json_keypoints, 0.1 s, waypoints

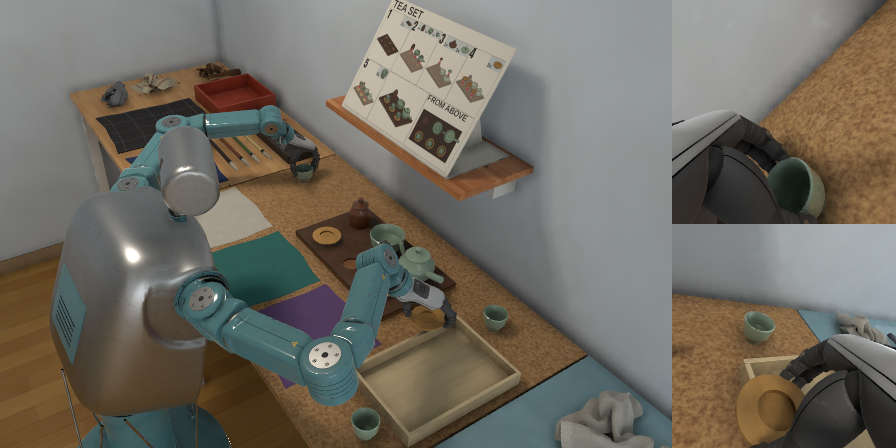R 603 -396 76, 20 16 -97, 67 -74 2, 72, tips 15 8 124, 21 95 126, 4 94 125. L 729 352 39, 0 1 -100, -100 0 0, 48, tips 15 -13 124, 22 -77 125, 4 -77 126. Base. Camera -155 -1162 1098, 45 67 -59, 84 -55 1
{"right": {"points": [578.2, -415.6, 191.9, 571.9, -362.4, 75.2, 633.1, -430.5, 76.8], "thumb": [15.3, 8.1, 124.4], "index": [21.1, 94.9, 125.7], "middle": [4.1, 94.4, 125.3]}, "left": {"points": [729.5, 351.4, 158.9, 694.9, 352.1, 39.0, 763.1, 352.2, 38.7], "thumb": [15.2, -13.4, 124.4], "index": [21.6, -76.6, 125.4], "middle": [4.0, -76.6, 125.5]}, "base": [0.0, 0.0, 0.000]}

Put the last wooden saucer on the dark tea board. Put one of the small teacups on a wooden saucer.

{"right": {"points": [575.1, -350.4, 190.0, 573.3, -302.3, 73.6, 624.5, -359.6, 74.5], "thumb": [14.4, 20.1, 124.4], "index": [21.0, 88.6, 126.5], "middle": [4.1, 89.9, 125.3]}, "left": {"points": [729.7, 352.1, 159.9, 702.0, 352.6, 40.1, 755.8, 351.9, 39.7], "thumb": [16.0, -25.4, 123.3], "index": [21.1, -68.7, 124.4], "middle": [4.0, -73.2, 124.5]}, "base": [0.1, -0.1, 0.000]}
